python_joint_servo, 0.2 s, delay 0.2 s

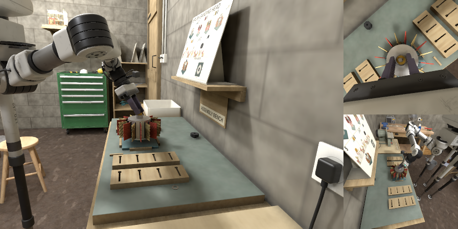R joints 40 109 -89 136 -105 93 120, 641 114 175, 50 -21 -84, -40 -92 -1, 31. Torso joints 616. Base. Camera 632 -762 377, 17 96 -24, 99 -16 3
arm.servo_j([0.704, 1.901, -1.552, 2.376, -1.828, 1.628, 2.102])
arm.gripper.move(0.031)
torso.move(0.616)
base.move(0.000, 0.000, 0.000)

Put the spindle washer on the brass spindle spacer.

arm.servo_j([0.709, 1.907, -1.533, 2.373, -1.810, 1.633, 2.093])
arm.gripper.move(0.038)
